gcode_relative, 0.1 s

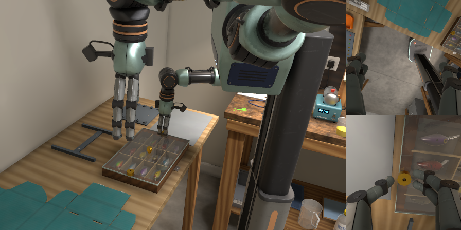R 258 -307 56, 0 0 -100, 18 98 0, 33, tips 0 -25 145, 12 25 147, -12 24 146. L 314 327 461, 0 0 -100, 0 -100 0, 126, tips 0 75 145, 12 -74 147, -12 -74 147. Base. Camera 230 903 763, 0 -89 -46, -100 -3 7

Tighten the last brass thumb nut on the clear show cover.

T1 G91 G1 X0.4 Y-0.2 Z0.1 A0.0 B0.0 C12.1 S32.9
